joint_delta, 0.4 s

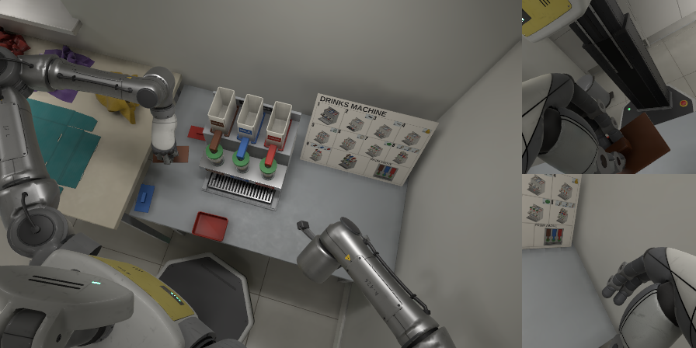R joints 106 85 -110 134 -120 76 -69, 475 -330 342, 0 0 -100, 82 -57 0, 66, tips 12 9 134, 26 92 136, 7 92 135, -11 43 71. L joints 79 76 -78 124 132 -78 -90, 434 247 326, 0 0 -100, 84 54 0, 9, tips 16 -36 134, 25 -62 136, 7 -62 135, -11 -47 60. Torso joints 781. Base. Camera 259 -214 1271, 27 18 -94, 55 -83 0

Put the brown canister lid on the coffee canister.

R500500500500500500499501t500499500i500500500m500500500r500500500 L527526524462537546620491t500486495i499507498m499507497r500501500 B500500500
